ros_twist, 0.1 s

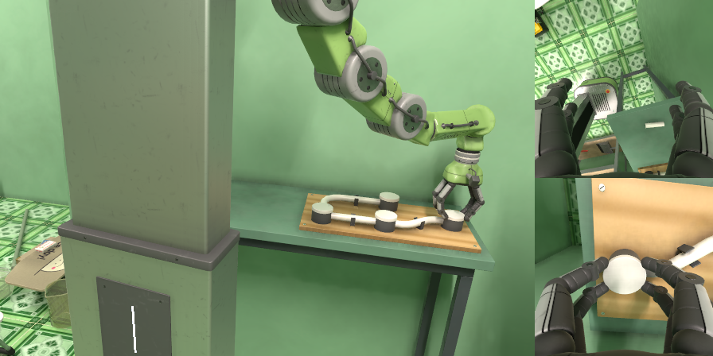R 519 -538 56, 1 0 -100, -25 97 0, 40, tips 20 -26 145, 18 30 146, -18 31 146, -18 -29 146. L 375 481 226, 0 0 -100, 98 -20 0, 126, tips 18 74 147, 18 -74 147, -18 -74 147, -18 74 147. Base. Camera -665 -373 512, 90 29 -34, 32 -95 5

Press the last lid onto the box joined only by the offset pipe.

right_twist: {linear: {x: -0.002, y: 0.003, z: 0.028}, angular: {x: 0.00, y: 0.00, z: 0.00}}
right_gripper: {position: 0.041}
right_thumb: {thumb_x: 0.000, thumb_y: -0.014, thumb_z: 0.002}
right_index: {index_x: 0.000, index_y: 0.010, index_z: 0.001}
right_middle: {middle_x: 0.000, middle_y: 0.010, middle_z: 0.001}
right_ring: {ring_x: 0.000, ring_y: -0.010, ring_z: 0.001}
left_twist: {linear: {x: 0.000, y: 0.000, z: 0.000}, angular: {x: 0.00, y: 0.00, z: 0.00}}
left_gripper: {position: 0.126}
left_thumb: {thumb_x: 0.000, thumb_y: 0.000, thumb_z: 0.000}
left_index: {index_x: 0.000, index_y: 0.000, index_z: 0.000}
left_middle: {middle_x: 0.000, middle_y: 0.000, middle_z: 0.000}
left_ring: {ring_x: 0.000, ring_y: 0.000, ring_z: 0.000}
cmd_vel: {linear: {x: 0.000, y: 0.000}, angular: {z: 0.00}}
